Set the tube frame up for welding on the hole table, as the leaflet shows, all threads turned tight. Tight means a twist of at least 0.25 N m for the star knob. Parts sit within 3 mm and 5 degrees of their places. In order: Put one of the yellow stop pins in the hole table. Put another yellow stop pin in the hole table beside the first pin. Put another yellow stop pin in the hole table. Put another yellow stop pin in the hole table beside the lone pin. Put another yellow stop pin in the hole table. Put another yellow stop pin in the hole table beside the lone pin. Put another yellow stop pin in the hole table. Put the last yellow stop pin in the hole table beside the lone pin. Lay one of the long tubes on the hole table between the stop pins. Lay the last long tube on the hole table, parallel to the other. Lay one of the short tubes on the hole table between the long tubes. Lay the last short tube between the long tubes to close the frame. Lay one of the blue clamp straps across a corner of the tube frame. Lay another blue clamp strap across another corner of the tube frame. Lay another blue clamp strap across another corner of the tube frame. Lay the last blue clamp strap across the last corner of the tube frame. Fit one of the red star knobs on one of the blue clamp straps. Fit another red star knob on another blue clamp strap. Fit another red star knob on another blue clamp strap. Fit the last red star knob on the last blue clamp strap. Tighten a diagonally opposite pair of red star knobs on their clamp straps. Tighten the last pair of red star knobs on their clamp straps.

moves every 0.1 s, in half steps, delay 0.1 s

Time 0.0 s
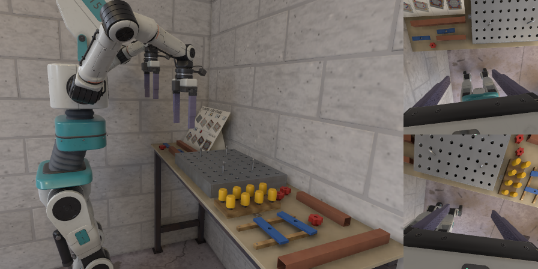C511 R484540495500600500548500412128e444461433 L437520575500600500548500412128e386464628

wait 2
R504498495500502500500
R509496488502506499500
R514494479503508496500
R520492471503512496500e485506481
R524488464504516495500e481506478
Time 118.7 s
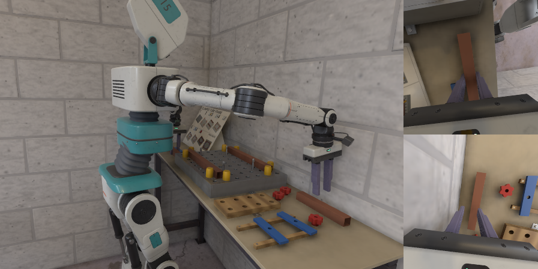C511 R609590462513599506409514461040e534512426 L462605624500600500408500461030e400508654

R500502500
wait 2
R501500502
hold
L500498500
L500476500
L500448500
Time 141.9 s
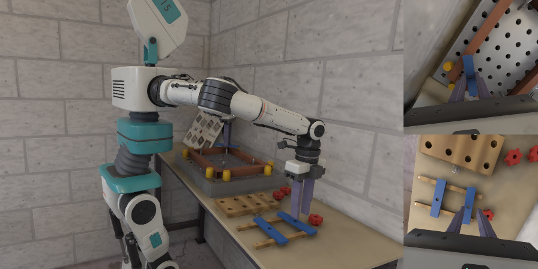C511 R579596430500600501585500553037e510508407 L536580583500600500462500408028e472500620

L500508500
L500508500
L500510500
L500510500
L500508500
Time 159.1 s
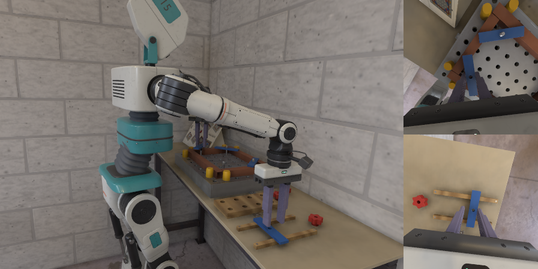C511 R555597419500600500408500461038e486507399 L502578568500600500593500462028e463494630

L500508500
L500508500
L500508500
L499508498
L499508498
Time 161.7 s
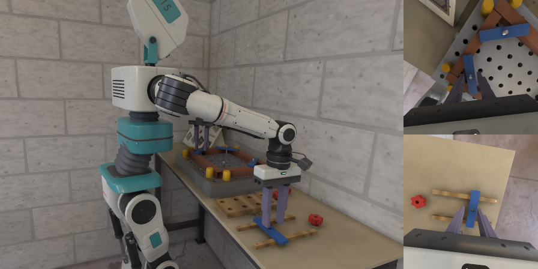C511 R554598419500600500408500461038e486507399 L502581568500600500592500462038e463496630

R497522499500502500462 L453464560
R498510501 L443482575
L437496580e410494556
L433500582
L434500584
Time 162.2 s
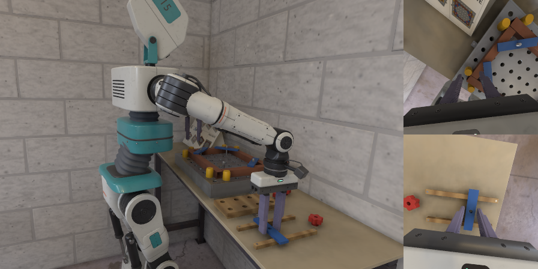C511 R553603419500600500407500463038e486507399 L489573584501600499592499462052e444492644

L436502583
L436502583
L436500583
L436500583
L436500583
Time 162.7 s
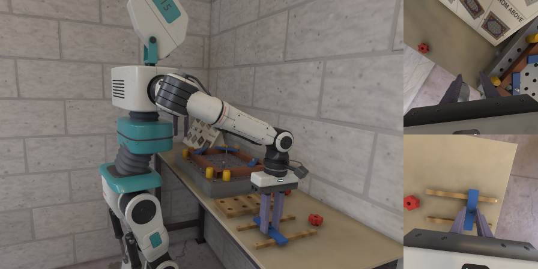C511 R553603419500600500407500463028e486507399 L472573605501600499592499462052e411496653

L435500581
L436500583
L437500585
L435502586
L438512582
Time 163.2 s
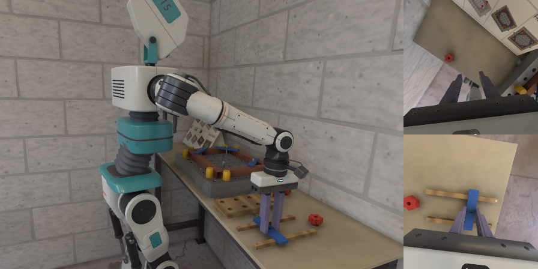C511 R553603419500600500407500463028e486507399 L454573628501600499592499462052e379504649

L443532575
L454554562
L470576537
L486584517501500502500
L497570506
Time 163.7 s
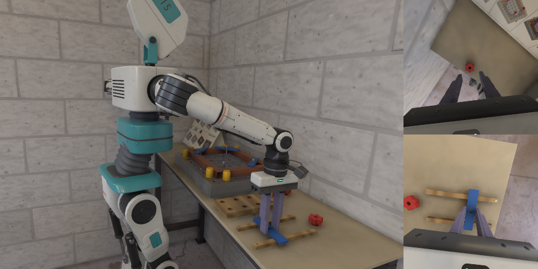C511 R553603419500600500407500463028e486507399 L439585648500600499592499462052e364509641

L501546502
L500520500
L500504500
hold
hold
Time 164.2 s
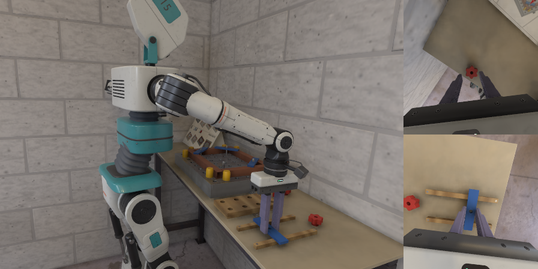C511 R553603419500600500407500463028e486507399 L438596649500600499592500462052e366509642

hold
R502474499
R501444502
R498418505
R496404509500498500500e476498497
R490410533500490500500e486504499
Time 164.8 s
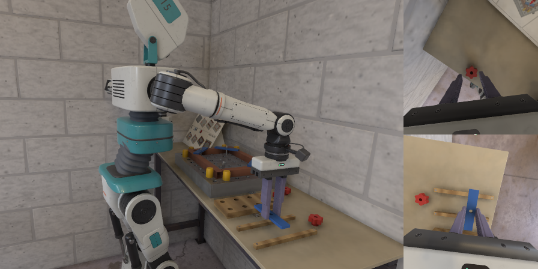C511 R553589419500600500407500462028e483505399 L438596649500600500592500462052e366509642

R484426561500484500500
R477456583501480502500
R470482596501476502500
R471496600500474500500e530502504
R470500603500474500500e539510504
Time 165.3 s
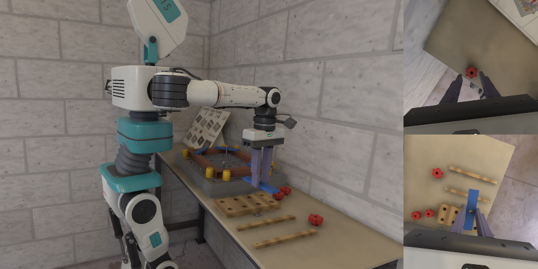C511 R547575440500600500416500446028e483505399 L438596649500600500592500462052e366509642

R470498603503474501500
R470498603503474501500
R470500603503476501500
R472500602501476502500
R472498602501474502500
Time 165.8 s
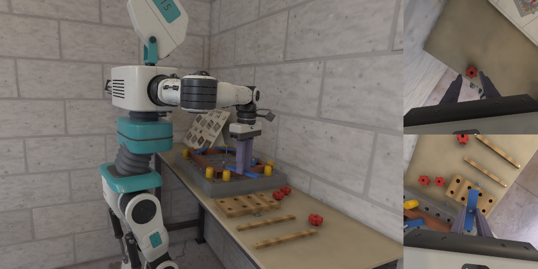C511 R539576465500600500430500429028e499506402 L438596649500600500592500462052e366509642

R470498603502474499500
R469500601502474499500
R471500600501474502500
R472498599501476502500
R474500594502478499500e582502592
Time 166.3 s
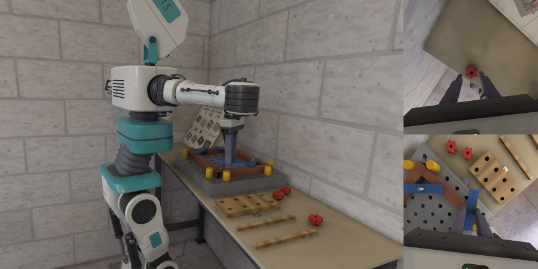C511 R530576497500600499452499412028e527508419 L438596649500600500592500462052e366509642

R479508571502482499500
R486512544503488501500
R493510520
hold
R500500500500500500500
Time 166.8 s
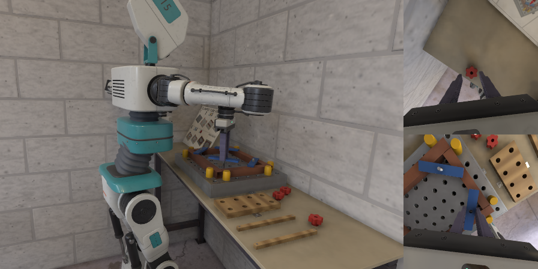C511 R526578511500600500462500407028e541510437 L438596649500600500592500462052e366509642

R500498500
hold
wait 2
R500500500
R502502499
R501504497
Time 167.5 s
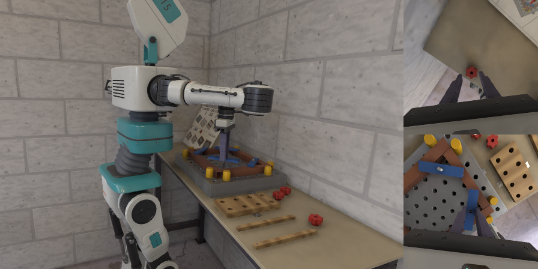C511 R526578511500600500462500407028e541510437 L438596649500600499592500462052e366509642

R499506498
R498508501
R498510501
R500510500
R500508500
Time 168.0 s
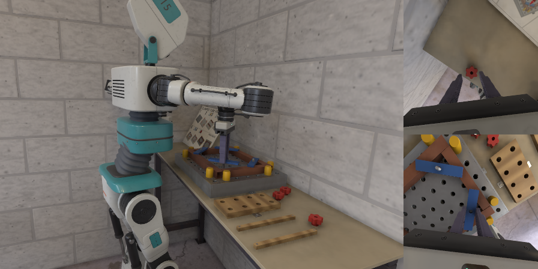C511 R526581510500600500462500407028e541511436 L438596649500600499592500462052e366509642

R500508500
R500508500
R500510500
R500510500
R500508500
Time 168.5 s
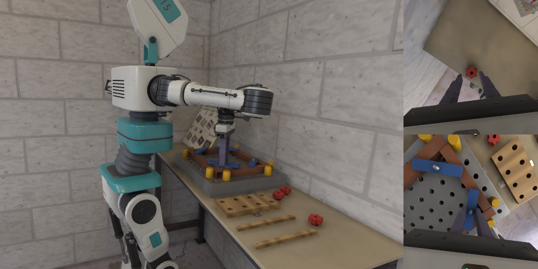C511 R526584510500600500462500407028e541512436 L438596649500600499592500462052e366509642

R500510500
R500512500
R500500500
hold
hold
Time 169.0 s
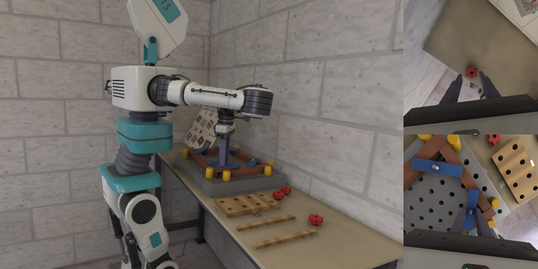C511 R526584510500600500463500407028e541512436 L438596649500600499592500462052e366509642

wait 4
R500502500
hold
R498502501
R496502500
hold
R498502501
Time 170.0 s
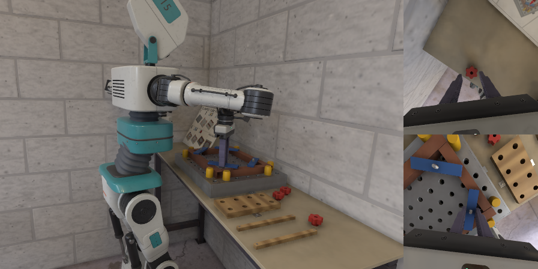C511 R526584510500600500462500407028e541512437 L438596649500600499592500462052e366509642

R500502500
R500504500
R500504500
hold
R501504502
hold
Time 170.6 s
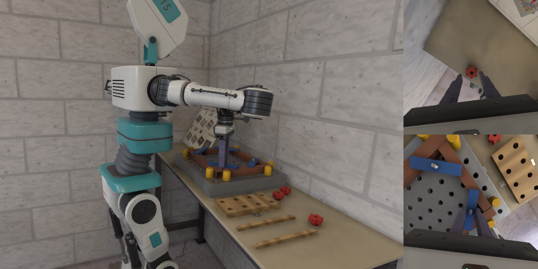C511 R526585510500600500463500407028e541513437 L438596649500600500592500462052e366509642

hold
R500498500500500500500
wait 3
R500500500500500500510
hold
hold
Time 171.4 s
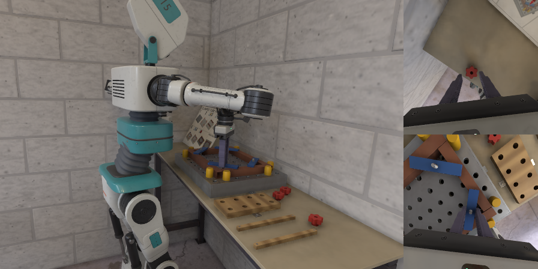C511 R526585510500600500463500407028e541513437 L438596649500600499592500462052e366509642

hold
hold
hold
R500492500
R502468499
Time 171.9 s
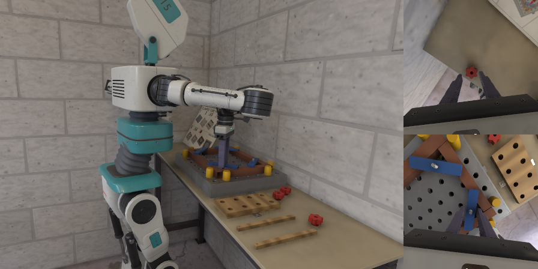C511 R526584510500600500463500407038e541513437 L438596649500600500592500462052e366509642

R514452492502500499514
R545454473502494499500
R573466458500490500500
R586484448498488501500
R593496445498486501500
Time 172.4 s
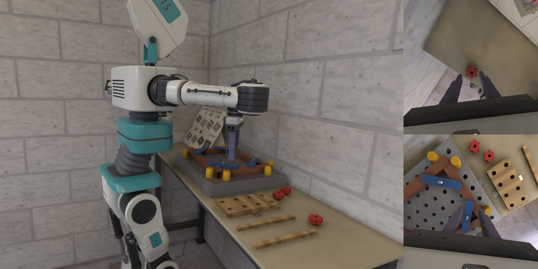C511 R537574504500600501467501405052e536509429 L438596649500600499592500462052e366509642

R595500444499486498500
R596500445499486498500
R596502445499486498500
R593510445499488498500
R588526447499488498500
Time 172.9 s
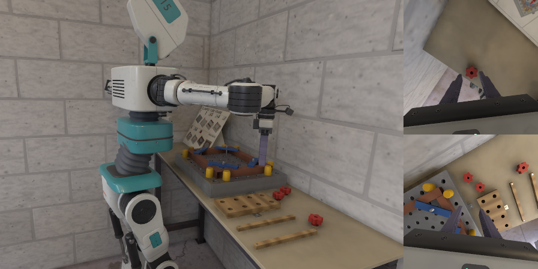C511 R564574488499600501480501402052e529508421 L438596649500600499592500462052e366509642

R573550458499488498500
R547578474
R526588488500496496500
R509576495e505508504
R500552500499500498500e506502506
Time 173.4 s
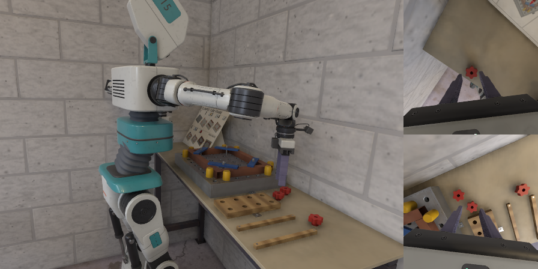C511 R578592480500600501488501401052e530511422 L438596649500600499592500462052e366509642

R499524503
hold
hold
hold
hold
hold
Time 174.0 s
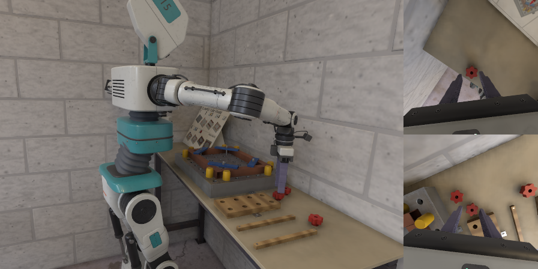C511 R578596480500600500487500401052e531512423 L438596649500600499592500462052e366509642

hold
R496516497
R493530492500498500500
R496534493
R499530498
R498518501
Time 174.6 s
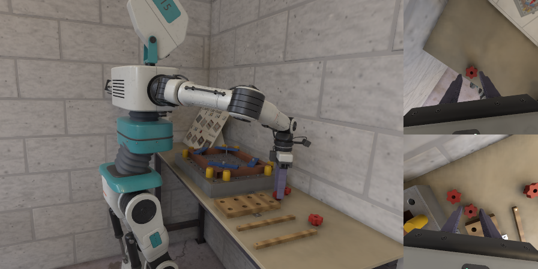C511 R577602479500600500488500401052e531513423 L438596649500600500592500462052e366509642

hold
R502500499
R502500499500500500460
R500500500500500500460
R500500500500500500460
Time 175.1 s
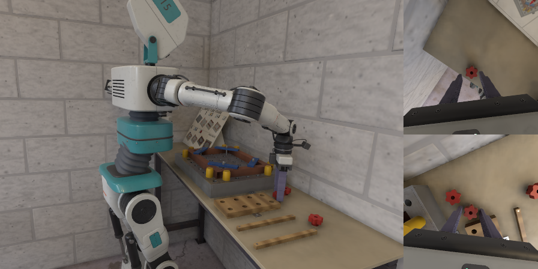C511 R577604479500600500488500401052e531513424 L438596649500600500592500462052e366509642

hold
R500500500500500500490
R500500500500500500490
R500500500500500500490
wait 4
R500476500
R500450500
R499428503
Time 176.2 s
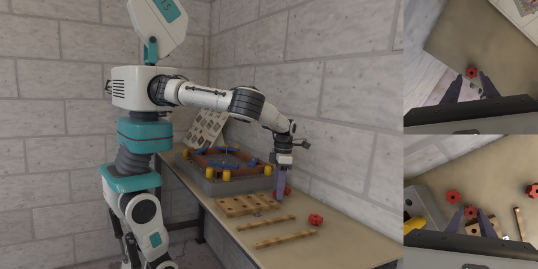C511 R577602479500600500488500401041e531513423 L438596649500600499592500462052e366509642

R497414504
R495408512498492501500
R489414529498484501500
R481438556498470501500
R473462576500458500500
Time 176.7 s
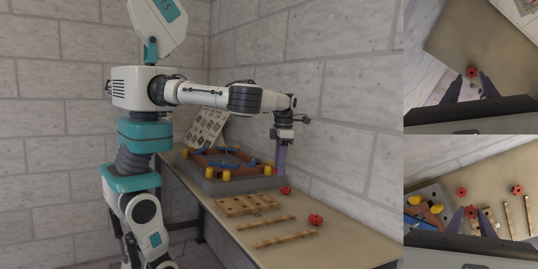C511 R576579482501600500494500400041e530509422 L438596649500600500592500462052e366509642

R470482587500454500500e538496545
R469494590501452502500e541496555
R469500592501450502500e540500560
R468500591500450500500e538504566
R468500588500452500500e535502568
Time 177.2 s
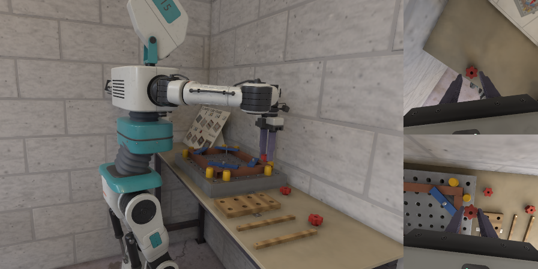C511 R567574506500600500538500407041e540509436 L438596649500600500592500462052e366509642

R472502582502456499500e529502566
R479510562502468499500e520502548
R486516537502480499500
R495510516
R497504504501498502500
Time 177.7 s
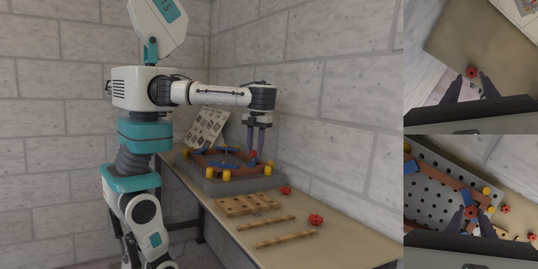C511 R561575525501600500568499427041e547509451 L438596649500600499592500462052e366509642

hold
hold
hold
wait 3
R502504499
R502508499
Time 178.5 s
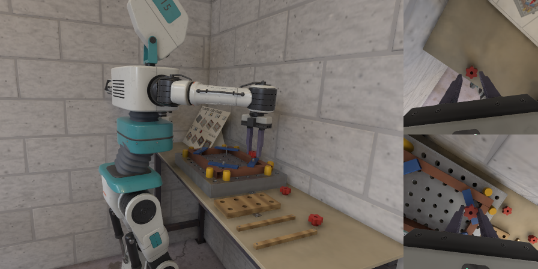C511 R560576525500600500569500427041e547510451 L438596649500600499592500462052e366509642

R500510500
R500510500
R500510500
R500510500
R500506500500508500500
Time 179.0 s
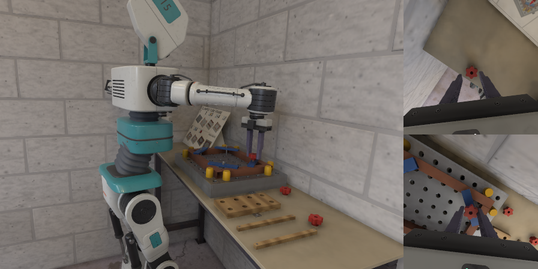C511 R561579525500600500568500427041e547511451 L438596649500600499592500462052e366509642

R502502499500550500500
R502504499500594500500
R502504499499612498500
R502504499500616500500
R502504499500616500500
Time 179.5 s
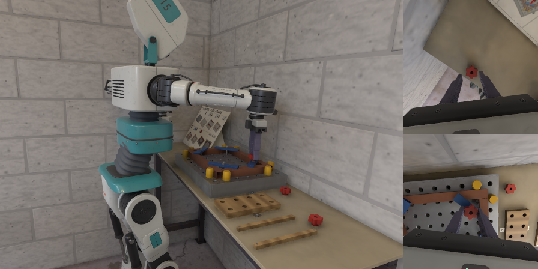C511 R560579525500600500505500400041e547512451 L438596649500600500592500462052e366509642

R502504499498616501500e501496502
R502504499500616500500
R501504497500616500500
R501504497500616500500
R501504497500616500500
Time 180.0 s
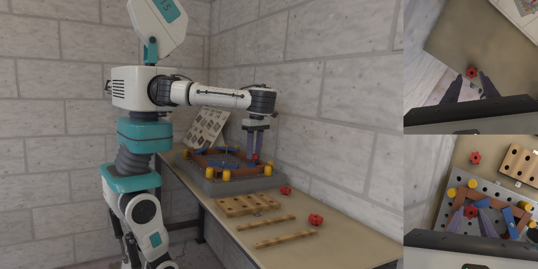C511 R560579525500600500413500451041e547512451 L438596649500600499592500462052e366509642

R501502497500616500500
R501502497500618500500e500498500
R499502498500618500500
R499502498501616502500
R499502498501614502500
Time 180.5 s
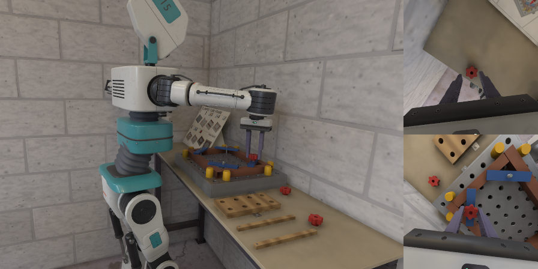C511 R561579525500600500418500557041e547512451 L438596649500600499592500462052e366509642

R499502498500614500500
R499502498500616500500e500498500
R499502498501616502500
R499502498500614500500
R499502498500614500500
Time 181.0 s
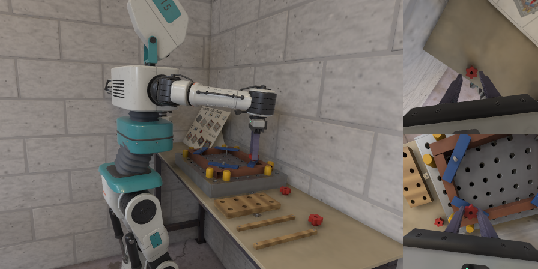C511 R561579525500600500514500599041e547513451 L438596649500600499592500462052e366509642

R500502500500616500500
R500502500500616500500
R500502500502614499500e499500498
R500502500500606500500
R500502500500566500500
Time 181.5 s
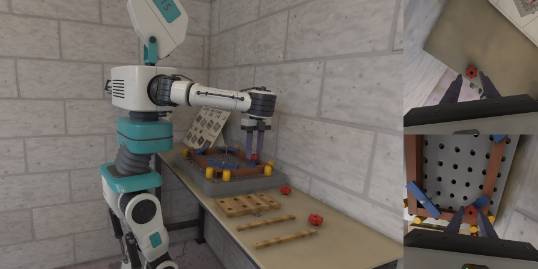C511 R560579525500600500595500532041e547514451 L438596649500600499592500462052e366509642

R500502500502522499500
hold
R500502500500500500500
hold
hold
R500502500500500500511
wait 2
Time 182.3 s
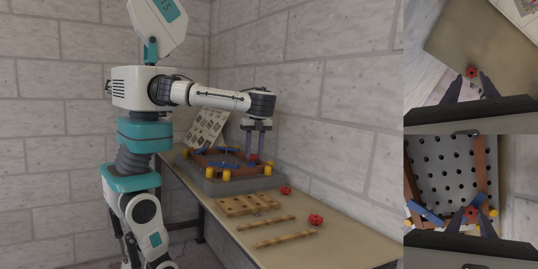C511 R560579525500600500599500513041e547514451 L438596649500600499592500462052e366509642

R500502500
R500496500
R500476500
R504452498
R514438483
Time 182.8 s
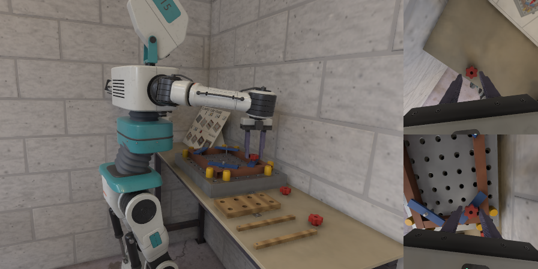C511 R560579525500600500599500513052e547513451 L438596649500600499592500462052e366509642

R528438464
R546462443
R559488429
R563500424
R562504422
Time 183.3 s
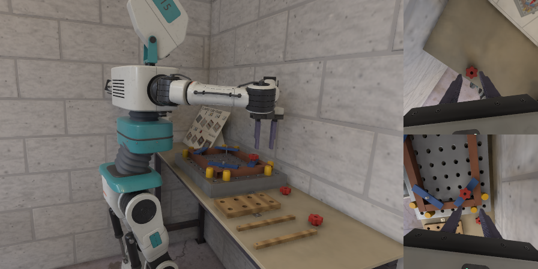C511 R570566513500600500599500513052e544509443 L438596649500600499592500462052e366509642

R561516423e483494464
R557534430
R543558449
R527584469
R513594486
